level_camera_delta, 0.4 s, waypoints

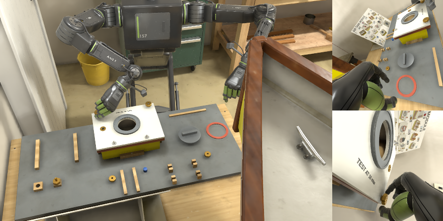R -277 963 971, -79 62 3, -4 -1 -100, 17, tips 15 24 124, 15 68 126, 6 43 74, -10 40 66, -21 39 59. L 275 904 1008, 0 100 -1, 66 1 75, 22, tips 15 -21 124, 15 -73 125, 7 -43 74, -10 -40 66, -21 -39 60. Base. Camera 1095, 1 70 71, 100 -1 0

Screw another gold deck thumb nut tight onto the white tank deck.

R500500500500499500492t500505500i500495499m500500500r500500500l500500500 L500500500500500500499t500501500i500500500m500500500r500500499l500500500 B500500500
